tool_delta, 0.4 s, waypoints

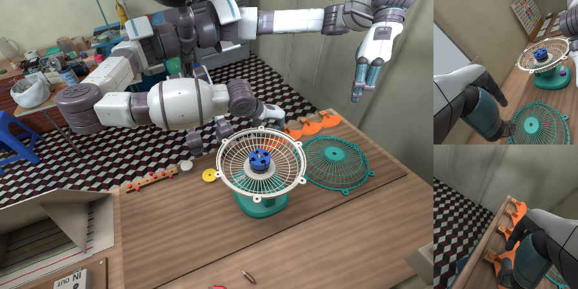R 119 598 582, 0 100 0, 94 0 35, 7, tips 24 38 133, 27 76 135, 8 54 92. L 342 393 516, -7 98 -16, 41 17 89, 19, tips 21 -31 153, 22 -86 155, 9 -54 93. Base. Camera 1454, -10 73 67, 99 13 0

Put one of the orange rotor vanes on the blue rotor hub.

R500501531500500499499t500502500i500501500m500500501 L500500500500500500499t500500500i500500500m500500500 B500500500
